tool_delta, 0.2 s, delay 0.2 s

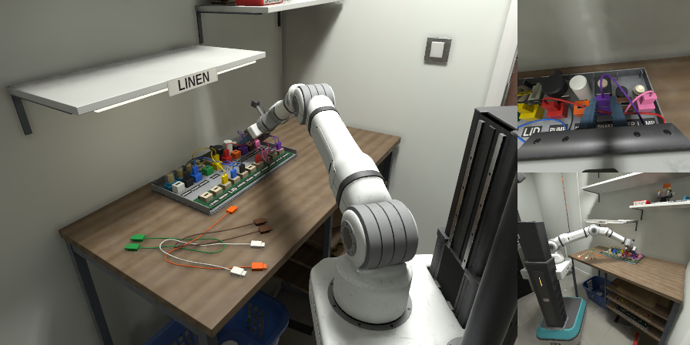R -75 581 1368, -61 65 45, 60 0 80, 21. Base. Camera 651, -2 47 88, 100 4 0

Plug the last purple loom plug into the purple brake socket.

R491499509500500500479 B500500500
